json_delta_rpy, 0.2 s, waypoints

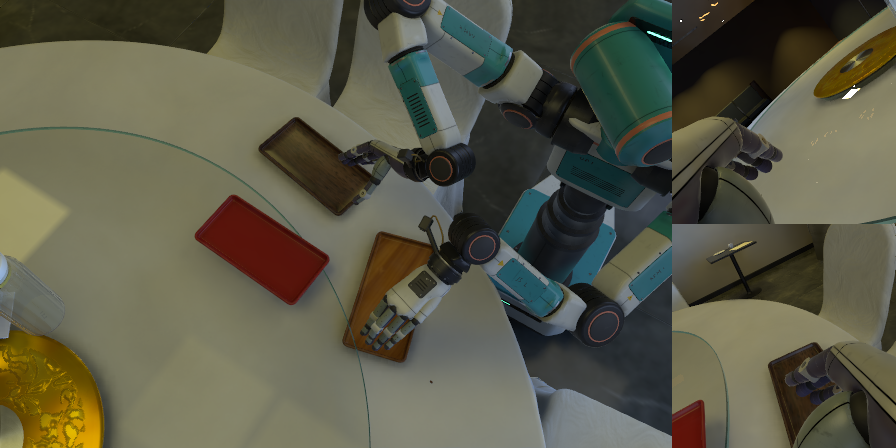R 402 -426 937, 66 -49 -56, -66 -73 -14, 93, tips 15 -10 122, 21 103 119, 4 105 123, -13 105 119, -28 101 98. L 620 -208 927, 38 -13 -92, -87 27 -40, 93, tips 15 10 122, 21 -103 119, 4 -105 123, -13 -106 119, -28 -102 98. Camera 981 -50 2049, -38 -27 -89, -54 84 -3

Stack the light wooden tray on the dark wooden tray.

{"right": {"position": {"x": 1.8, "y": 0.3, "z": -11.7}, "rotation": {"roll": 0.0, "pitch": 0.6, "yaw": 0.0}}, "left": {"position": {"x": -0.3, "y": 0.3, "z": -6.7}, "rotation": {"roll": 0.1, "pitch": -0.1, "yaw": 0.0}}}
